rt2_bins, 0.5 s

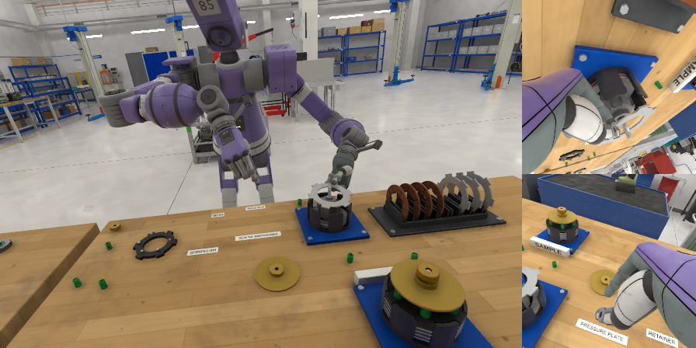R 533 48 169, 0 37 -93, 100 0 0, 9, tips 15 29 124, 15 64 126, 6 44 74, -10 40 66. L 492 262 102, 77 -61 19, -12 16 98, 0, tips 16 -41 125, 16 -54 126, 6 -45 63, -10 -43 56. Base. Camera 1115 47 440, -91 2 -41, 7 99 -9

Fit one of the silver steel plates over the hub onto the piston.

0 128 128 128 128 128 128 231 128 128 128 128 128 128 128 128 128 128 128 128 125 128 118 146 121 123 255 127 128 128 128 128 128 128 128 128 128 128 128 128 128 128
